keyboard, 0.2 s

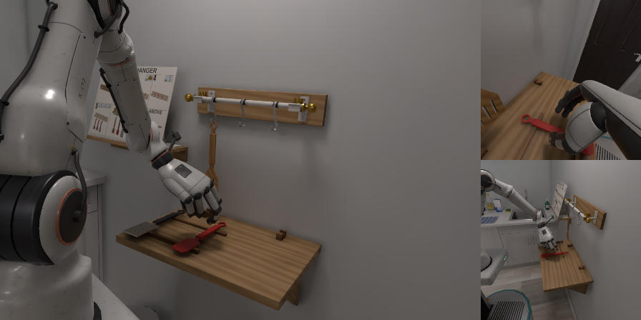R -91 359 903, 19 92 33, 86 0 -51, 46, tips 21 33 177, 34 100 178, 9 101 178, -14 57 94, -30 56 84. Base. Camera 448, 1 20 98, 100 -7 0

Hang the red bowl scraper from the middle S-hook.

> d4 f18 s1 k6 j4 x1
